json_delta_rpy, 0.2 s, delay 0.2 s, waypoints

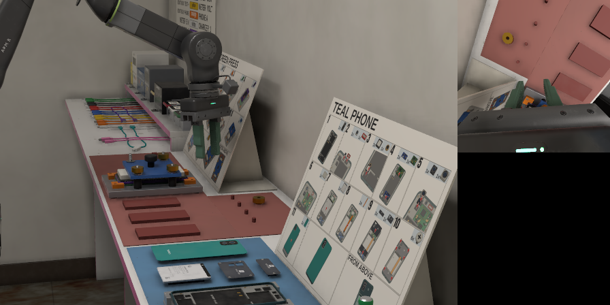R 620 -89 112, 5 -9 -100, -85 -53 0, 37. Base. Camera 206 -1673 498, 27 93 -23, 96 -28 1

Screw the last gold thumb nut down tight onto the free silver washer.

{"arm": {"position": {"x": 68.5, "y": -40.9, "z": -13.9}, "rotation": {"roll": -4.1, "pitch": -3.0, "yaw": 34.1}}, "base": {"forward": 0.1, "left": 0.6, "turn_left": 0.0}}
